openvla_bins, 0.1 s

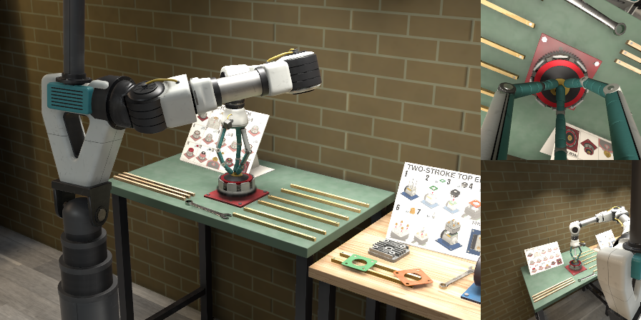R -16 31 2188, 1 95 32, -71 -22 66, 4, tips 0 -12 200, 11 6 200, -1 0 195. Camera 827, -1 -95 -32

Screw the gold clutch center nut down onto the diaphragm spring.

128 128 128 128 128 128 79 128 128 128 128 128 128 125 130 128
